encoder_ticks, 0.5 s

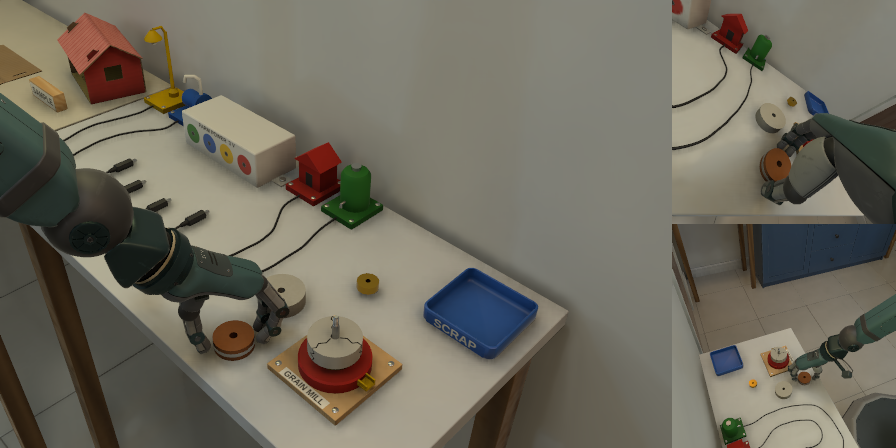R joints -5 16 128 -1 0, 538 59 18, 0 0 -100, 100 9 0, 49, tips 15 14 124, 24 79 125, 6 78 125. Torso joints 491. Base. Camera 510 -467 577, 21 76 -61, 97 -25 2
1988,2226,3508,2034,2047,49,15,14,124,24,79,125,6,78,125,491,0,0,2048

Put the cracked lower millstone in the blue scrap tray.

2012,2166,3406,2201,2049,65,15,6,124,23,87,125,6,87,125,491,0,0,2048
